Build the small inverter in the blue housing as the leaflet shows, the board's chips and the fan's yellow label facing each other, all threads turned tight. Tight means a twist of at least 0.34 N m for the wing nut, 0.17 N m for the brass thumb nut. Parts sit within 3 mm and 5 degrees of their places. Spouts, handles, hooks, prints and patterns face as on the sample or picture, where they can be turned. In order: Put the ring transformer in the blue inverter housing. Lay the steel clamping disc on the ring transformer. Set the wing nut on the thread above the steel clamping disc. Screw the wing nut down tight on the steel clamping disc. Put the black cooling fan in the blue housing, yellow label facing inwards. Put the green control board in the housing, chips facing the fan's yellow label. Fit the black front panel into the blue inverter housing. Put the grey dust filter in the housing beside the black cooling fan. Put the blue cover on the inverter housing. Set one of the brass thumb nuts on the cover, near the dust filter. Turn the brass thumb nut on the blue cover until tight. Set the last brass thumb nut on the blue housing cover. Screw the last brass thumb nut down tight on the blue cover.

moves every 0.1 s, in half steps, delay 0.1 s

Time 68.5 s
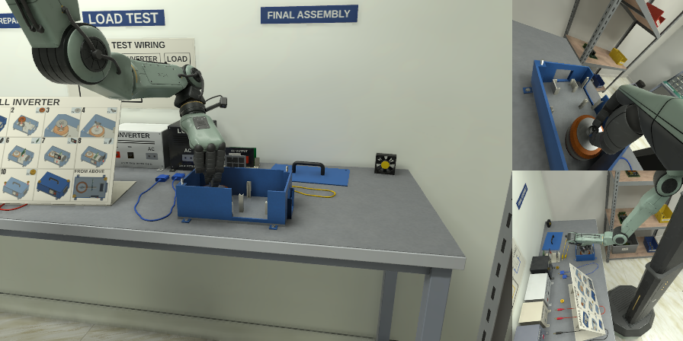C517 R472576472501600500541500409003t516540648i522570650m508554575r486552568e421501421

R499500501501544501500
R499500501501540501500
R497498500501528501500
R497498500501520501500
R499500501499518501500
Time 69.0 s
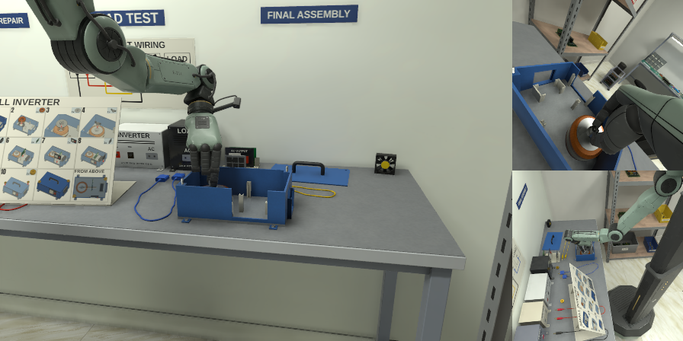C517 R472576472501600500513500401003t516540648i522570650m508554575r486552568e426497427

R499500501499518501500
R499498501501518501500
R499498501501512501500
R499500501500506500500
hold
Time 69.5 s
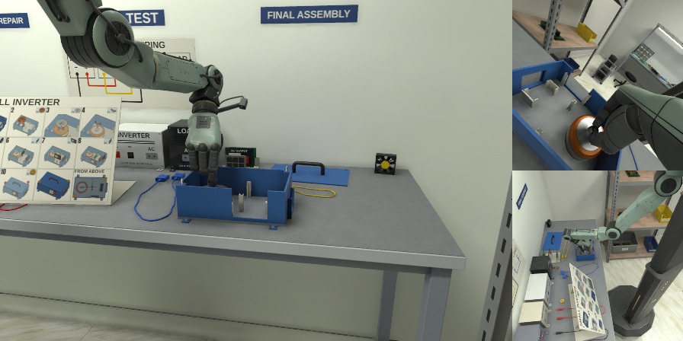C517 R472576472500600499500499400003t517540648i522570650m508554575r486552568e429495430

hold
hold
hold
hold
hold
